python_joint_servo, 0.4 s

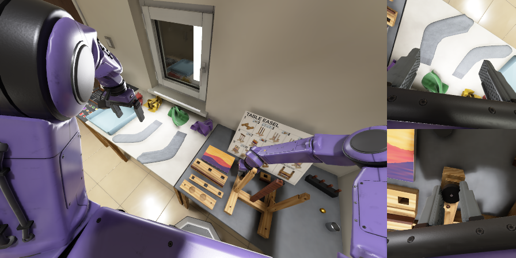R joints 109 19 24 100 101 35 46, 459 -189 64, 0 1 -100, 6 -100 -1, 27. L joints 158 -15 -32 108 48 -74 -19, 446 370 405, 0 0 -100, 0 100 0, 94. Torso joints 815. Base. Camera 125 18 787, 63 15 -77, 23 -97 0
right.servo_j([1.903, 0.324, 0.415, 1.738, 1.758, 0.606, 0.796])
right.gripper.move(0.027)
left.servo_j([2.760, -0.269, -0.551, 1.893, 0.832, -1.284, -0.330])
left.gripper.move(0.094)
torso.move(0.815)
base.move(0.000, 0.000, 0.000)

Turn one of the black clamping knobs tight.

right.servo_j([1.906, 0.320, 0.410, 1.742, 1.761, 0.599, 0.878])
right.gripper.move(0.000)
